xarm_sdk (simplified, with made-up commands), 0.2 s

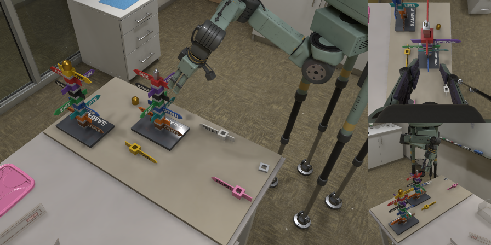R 752 -108 1058, 22 -39 -90, -87 -50 0, 48. Base. Camera 1128 726 1802, -30 -63 -72, -90 43 0
arm.set_servo_cartesian([752.2, -108.0, 1057.9, -180.0, -26.4, -60.0])
arm.set_gripper_position(341)
base.move(0.0, 0.0, 0.0)

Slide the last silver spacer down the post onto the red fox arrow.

arm.set_servo_cartesian([714.0, -59.2, 1025.7, -180.1, -26.0, -60.0])
